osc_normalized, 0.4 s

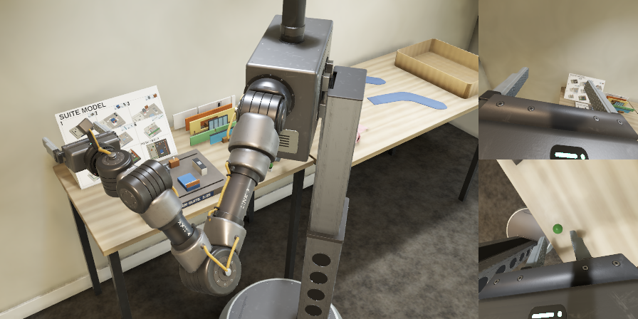R 128 -323 879, 33 18 -93, 48 -88 0, 46. L 465 441 1406, 82 -56 -7, -57 -82 -6, 110. Base. Camera -134 1226 2022, 21 -77 -60, -97 -26 1

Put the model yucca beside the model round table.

[0.087, 0.047, -0.220, 0.000, 0.000, 0.000, 0.17, 0.000, 0.000, 0.000, 0.000, 0.000, 0.000, -1.00, 0.000, 0.000, 0.000]
